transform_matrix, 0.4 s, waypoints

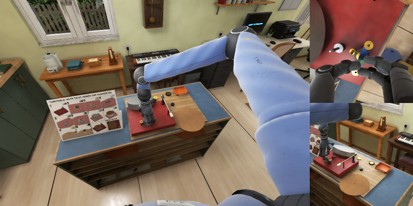R 663 -16 968, 0 0 -100, -87 -50 0, 0, tips 0 -13 159, 15 15 162, -15 1 157. Base. Head -7 46. Camera 138 -14 1679, 69 -8 -72, -12 -99 0
matrix: 0.497 -0.868 0.001 0.663 -0.868 -0.497 -0.004 -0.016 0.004 0.001 -1.000 0.968; gripper: 0.000; thumb: 0.000 -0.013 0.159; index: 0.015 0.015 0.162; middle: -0.015 0.001 0.157
base: 0.000 0.000 0.000
head: -0.118 0.799

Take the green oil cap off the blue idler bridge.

matrix: 0.497 -0.868 -0.001 0.663 -0.868 -0.497 -0.004 -0.016 0.003 0.003 -1.000 0.973; thumb: 0.000 -0.007 0.155; index: 0.015 0.003 0.156
